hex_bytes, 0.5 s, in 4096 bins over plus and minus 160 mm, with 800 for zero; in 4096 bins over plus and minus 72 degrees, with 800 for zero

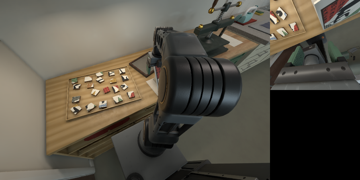R 116 406 437, 0 100 0, 98 0 22, 73. Base. Head -27 54. Camera 666, 0 81 59, 100 0 0

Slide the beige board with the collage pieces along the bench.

71D26AA56805807A23AD3800800800800800
